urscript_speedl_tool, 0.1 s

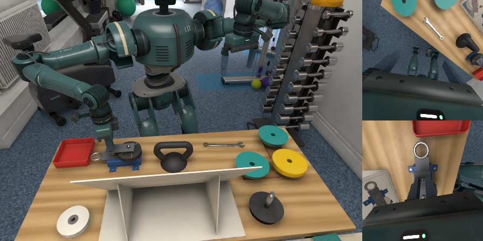R -255 566 550, 1 100 -1, -27 1 96, 14. L 201 343 720, 0 100 0, -87 0 -49, 110. Base. Camera 655, 0 63 77, 100 0 0

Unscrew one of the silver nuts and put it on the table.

speedl(in_tool([0.000, 0.000, 0.000, 0.00, 0.00, 0.00]), a=5) # right
rq_move(255) # right
speedl(in_tool([0.000, 0.000, 0.000, 0.00, 0.00, 0.00]), a=5) # left
rq_move(0) # left
set_base([0.000, 0.000, 0.00])
